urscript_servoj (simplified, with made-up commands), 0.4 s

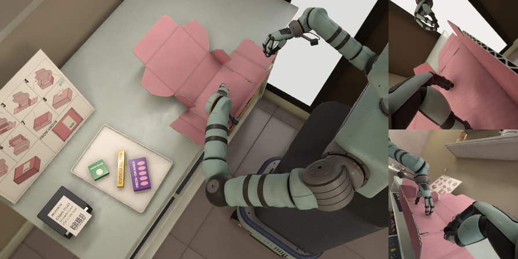R joints 4 24 7 108 102 -80 -9, 417 -209 910, 7 57 -82, 74 52 43, 0, tips 12 33 104, 18 40 105, 3 40 105. L joints 47 34 -59 92 68 -53 -6, 472 28 832, 22 2 -98, -26 97 -4, 81, tips 13 12 102, 18 -86 105, 3 -90 105. Torso joints 297. Base. Camera 171 651 2162, 21 -33 -92, -81 -58 2
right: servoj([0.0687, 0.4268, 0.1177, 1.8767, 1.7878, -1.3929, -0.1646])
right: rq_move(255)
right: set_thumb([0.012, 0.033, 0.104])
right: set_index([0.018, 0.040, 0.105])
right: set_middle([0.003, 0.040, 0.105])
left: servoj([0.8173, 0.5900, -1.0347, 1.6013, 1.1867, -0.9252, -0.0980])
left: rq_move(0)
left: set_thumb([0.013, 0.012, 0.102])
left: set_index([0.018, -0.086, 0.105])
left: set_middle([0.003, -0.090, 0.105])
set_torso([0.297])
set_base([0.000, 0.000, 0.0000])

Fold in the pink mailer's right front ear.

right: servoj([-0.0435, 0.3605, 0.1556, 1.9269, 1.9243, -1.4523, -0.4852])
right: set_thumb([0.013, 0.038, 0.103])
right: set_index([0.018, 0.041, 0.105])
left: servoj([0.8046, 0.5789, -1.0422, 1.5681, 1.1835, -0.8974, -0.1329])
left: rq_move(27)
left: set_thumb([0.019, -0.001, 0.106])
left: set_index([0.019, -0.073, 0.108])
set_base([0.000, 0.000, 0.0001])
